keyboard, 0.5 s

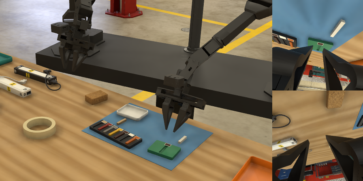R -218 533 1316, -25 91 -34, 78 -2 -62, 40. L 120 603 1038, -31 80 -51, 85 -1 -53, 24. Camera 657, 1 43 91, 100 -3 0

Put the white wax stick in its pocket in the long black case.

R> x1 L> d34 f19 w9 i1 q1
